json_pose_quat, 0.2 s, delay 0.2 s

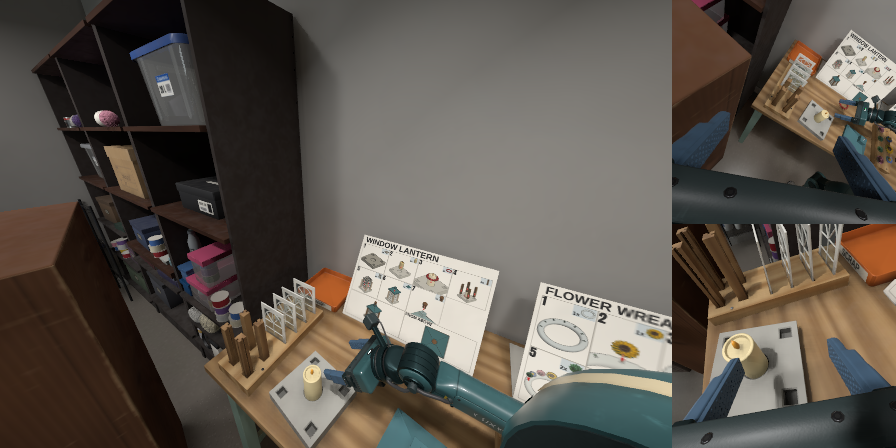R 441 -222 116, 73 34 -59, 42 -91 0, 89. L 471 305 477, 43 -64 -64, -69 -68 22, 110. Base. Head -26 23. Camera 112 -41 629, 83 -41 -39, -44 -90 0
{"right": {"position": [0.441, -0.222, 0.116], "rotation": [0.099, -0.871, -0.191, -0.441], "gripper": 0.089}, "left": {"position": [0.471, 0.305, 0.477], "rotation": [0.253, 0.851, -0.305, 0.343], "gripper": 0.110}, "base": [0.000, 0.000, 0.000], "head": [-0.460, 0.399]}

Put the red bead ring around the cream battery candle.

{"right": {"position": [0.432, -0.315, 0.100], "rotation": [0.047, -0.888, -0.092, -0.447], "gripper": 0.098}}
